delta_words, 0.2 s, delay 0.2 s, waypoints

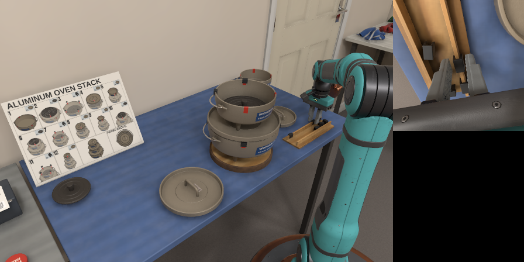R 502 727 1137, 0 100 0, -63 0 78, 20. Camera 762, -1 57 82, 100 1 0

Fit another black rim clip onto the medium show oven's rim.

R right 0 tipaway 0 close 20
